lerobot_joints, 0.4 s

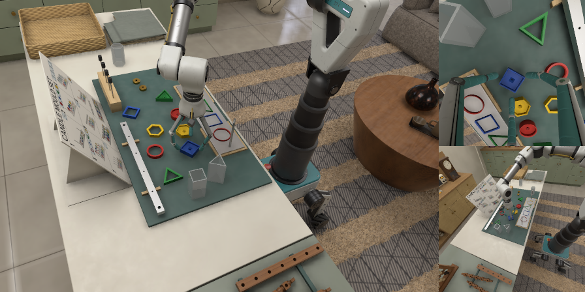R joints 102 12 -127 77 -71 59 -68, 557 19 830, 0 0 -100, 57 -82 0, 73, tips 0 -43 200, 37 22 200, -37 21 199. Torso joints 356. Base. Camera 893 729 1664, -37 -58 -73, -89 44 10
{"j1.pos": 101.6, "j2.pos": 12.1, "j3.pos": -126.7, "j4.pos": 76.9, "j5.pos": -70.9, "j6.pos": 59.4, "j7.pos": -68.0, "grip.pos": 42, "thumb_x.pos": 0.0, "thumb_y.pos": -42.8, "thumb_z.pos": 199.6, "index_x.pos": 37.3, "index_y.pos": 21.6, "index_z.pos": 199.8, "middle_x.pos": -37.1, "middle_y.pos": 21.4, "middle_z.pos": 199.3, "t1.pos": 356.0, "forward.pos": 0.0, "left.pos": 0.0, "turn_left.pos": 0.0}

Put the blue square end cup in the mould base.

{"j1.pos": 99.6, "j2.pos": 11.6, "j3.pos": -127.1, "j4.pos": 75.5, "j5.pos": -71.7, "j6.pos": 58.3, "j7.pos": -68.2, "grip.pos": 42, "thumb_x.pos": 0.0, "thumb_y.pos": -43.3, "thumb_z.pos": 199.7, "index_x.pos": 37.6, "index_y.pos": 21.9, "index_z.pos": 199.8, "middle_x.pos": -37.2, "middle_y.pos": 21.3, "middle_z.pos": 199.5, "t1.pos": 356.0, "forward.pos": 0.0, "left.pos": 0.0, "turn_left.pos": 0.0}
